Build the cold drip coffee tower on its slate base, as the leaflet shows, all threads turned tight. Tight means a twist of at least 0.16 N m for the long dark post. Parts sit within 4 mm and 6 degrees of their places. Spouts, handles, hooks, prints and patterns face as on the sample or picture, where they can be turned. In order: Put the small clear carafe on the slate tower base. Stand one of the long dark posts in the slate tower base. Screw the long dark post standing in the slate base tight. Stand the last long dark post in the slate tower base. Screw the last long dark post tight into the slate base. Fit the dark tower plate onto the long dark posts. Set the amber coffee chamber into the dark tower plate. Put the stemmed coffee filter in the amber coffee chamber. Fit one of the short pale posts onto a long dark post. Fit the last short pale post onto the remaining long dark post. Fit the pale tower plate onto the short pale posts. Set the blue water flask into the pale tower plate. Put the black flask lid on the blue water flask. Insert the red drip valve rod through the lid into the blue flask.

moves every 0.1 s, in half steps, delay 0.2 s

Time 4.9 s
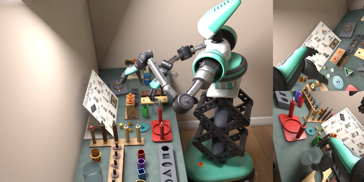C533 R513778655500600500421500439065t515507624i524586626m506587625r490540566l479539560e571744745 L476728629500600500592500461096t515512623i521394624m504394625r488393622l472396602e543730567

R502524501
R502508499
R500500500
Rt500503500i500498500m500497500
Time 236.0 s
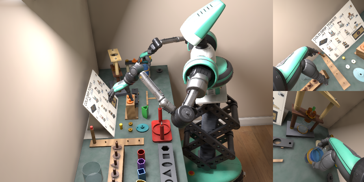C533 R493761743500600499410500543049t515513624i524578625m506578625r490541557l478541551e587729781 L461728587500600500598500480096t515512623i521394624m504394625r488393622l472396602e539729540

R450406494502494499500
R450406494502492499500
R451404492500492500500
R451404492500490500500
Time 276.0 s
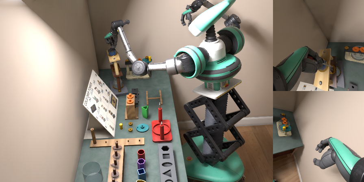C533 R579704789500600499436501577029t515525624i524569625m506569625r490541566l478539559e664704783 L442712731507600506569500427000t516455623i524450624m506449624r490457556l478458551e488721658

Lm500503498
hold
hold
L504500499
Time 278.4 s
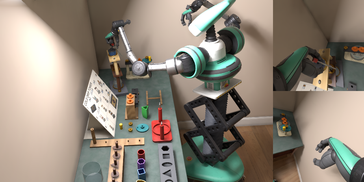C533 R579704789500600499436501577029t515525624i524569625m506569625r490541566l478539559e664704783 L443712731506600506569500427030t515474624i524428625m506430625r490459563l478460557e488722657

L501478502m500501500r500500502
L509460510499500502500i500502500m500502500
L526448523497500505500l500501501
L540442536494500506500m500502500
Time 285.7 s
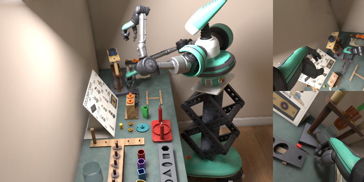C533 R464798732495600500400495507010t515535624i524561625m506560625r490540566l479539560e569738764 L475679679500600500588500453032t515477624i524430625m506430625r490459566l479461560e498693610

hold
R500500500
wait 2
R500504500
R500508500
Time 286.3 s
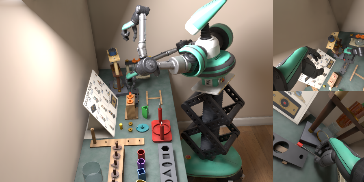C533 R464800732494600500400494507013t515533624i524561625m506561625r490540566l479539560e569739763 L475679679500600500588500453032t515477624i524430625m506430625r490459566l479461560e498693610

R502510499
R500512500
R500514500
R500498500
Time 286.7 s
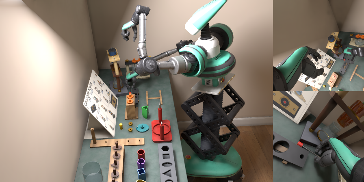C533 R465801732494600500400494507012t515533624i524561625m506560625r490540566l479539560e569740763 L476679679500600500588500452032t515477624i524430625m506430625r490459566l479461560e498693610

Rm501503501
hold
Rm500501500
hold
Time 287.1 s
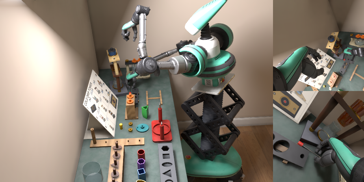C533 R465801732494600500400494507012t515533624i524561625m506560625r490540566l479539560e570740763 L475679679500600500588500453032t515477624i524430625m506430625r490459566l479461560e498693610

hold
Rm500501501
R502500499499500498500
R504500501
R504504501
R502508499
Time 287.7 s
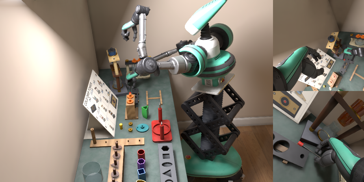C533 R465801732495600500400495507013t515533624i524561625m506561626r490540566l479539560e569740763 L475679679500600500588500453032t515477624i524430625m506430625r490459566l479461560e498693610

R500500500m500499499
hold
R500500500t500500501
hold
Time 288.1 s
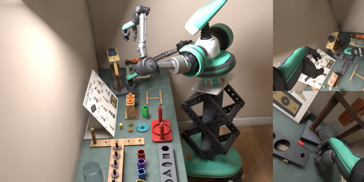C533 R465802732495600500400495507013t515533624i524561625m506561626r490540566l479539560e570740763 L476679679500600500588500452032t515477624i524430625m506430625r490459566l479461560e498693610

hold
hold
hold
R500502500500500494500
R498502501499500490500t500504499i500498500m500498500
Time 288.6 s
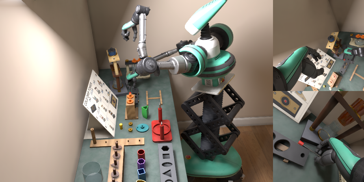C533 R465802732495600500400495507012t515534625i524561625m506560625r490540566l479539560e570740763 L475679679500600500588500453032t515477624i524430625m506430625r490459566l479461560e498693610

R498500501500500494500t500505500i500496501m500496501
R500500500t500505500i500496500
Rt500504500i500494500m500495500
Rt500505500i500493500m500494500
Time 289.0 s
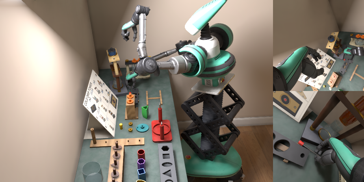C533 R465802732500600500400500507006t515537624i524559626m506558626r490540566l479539560e568739761 L475679678500600500588500453032t515477624i524430625m506430625r490459566l479461560e498693610

Ri500494500m500494500
Rt501506497i499497498m500498498r500500499l500500499
Rt501508496m500498497r500500497l500500498
hold
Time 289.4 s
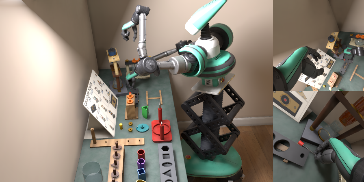C533 R465801732499600500400499507000t515539625i524554627m506553627r490540566l479539560e568739761 L475679679500600500588500453032t515477624i524430625m506430625r490459566l479461560e498693610

Rt501509498i499495498m500497499r500500497l500500498
Rl500501498
hold
hold
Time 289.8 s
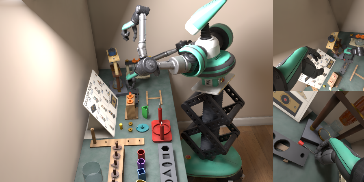C533 R465802732500600500400500507000t515541624i524555625m507553625r490540563l479539557e568739761 L476679679500600500588500453032t515477624i524430625m506430625r490459566l479461560e498693610

Ri499495499m499497499r500501499
hold
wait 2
R500500500499500498500
R500496500
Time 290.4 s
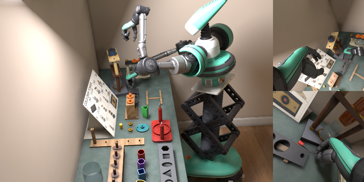C533 R465801732499600500400499507000t515541625i524554626m506552625r490541562l479540556e568739761 L476679679500600500588500453032t515477624i524430625m506430625r490459566l479461560e498693610

R500490500
R500486500m500497499
R500482500t500506498l500500499
R500478500t500507497i499496498m500496498r500500499
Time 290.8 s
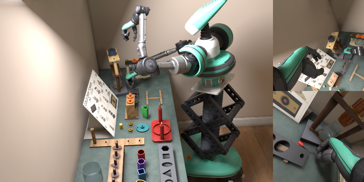C533 R465800732500600500400500507000t515543624i523552625m506552625r490541562l479540556e568738761 L475679679500600500588500453032t515477624i524430625m506430625r490459566l479461560e498693610

R500476500t501509497i499495498r500500498l500500499
R500478500t501509497m500496498l501501499e497482509
R500486500t501510496i499495498m500495498r500501498l501501498e496482507
Rt501511496i499494498
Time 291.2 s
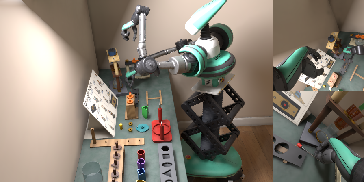C533 R465796732500600500400500507000t515544624i523552625m506551625r490541560l478540555e568737763 L475679679500600500588500453032t515477624i524430625m506430625r490459566l479461560e498693610

Rt501508497i499495498m499496498r500501497l500500498
Rt500502499i499499499m499499499l500501498
Rr499500500l500500499
Ri499498500l500499501
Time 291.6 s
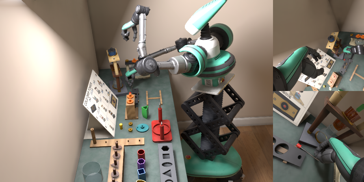C533 R465795732500600500400500507000t515544624i524552625m506551625r490542558l479541553e568735763 L475679679500600500588500453032t515477624i524430625m506430625r490459566l479461560e498693610

Rr500499502l500499502
Rr500500502
Ri500498499m500499500l501500501
Rt500500499i500501499m500501500r500500502l501500502
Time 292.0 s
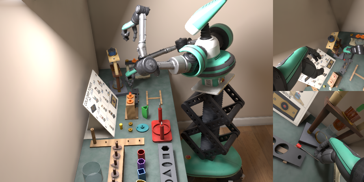C533 R465795732500600500400500507000t515543624i523552626m506551625r490541559l478540554e568735763 L475679679500600500588500453032t515477624i524430625m506430625r490459566l479461560e498693610

Rt500494500i500506500m501506500r500500503l500500503
Rt500491501i501508501m501508501r500501504l500500503
Rt500491501i500507500m500507501r500500502
Ri500503500r500500502l500500502
hold
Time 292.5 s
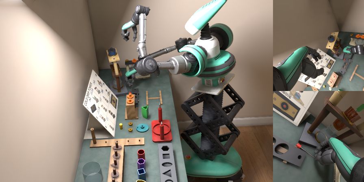C533 R465795732500600500400500507007t515537624i524559626m507558625r490542563l478540557e568735763 L475679679500600500588500453032t515477624i524430625m506430625r490459566l479461560e498693610

Rr500499501
R502502499r500499501l501499501
R502510499500504500500
R500520500500508500500r500499501
